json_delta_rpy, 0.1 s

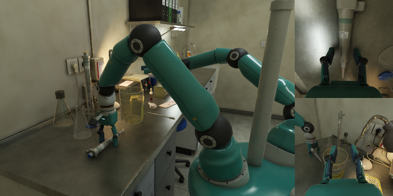R 608 213 1166, 5 100 -5, 99 -4 15, 40. L 375 467 916, -3 2 -100, 71 70 0, 56. Camera -384 580 1343, 89 -34 -30, -36 -93 -1

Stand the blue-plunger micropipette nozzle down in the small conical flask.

{"left": {"position": {"x": -0.3, "y": 0.4, "z": -0.7}, "grip": 0.17}}
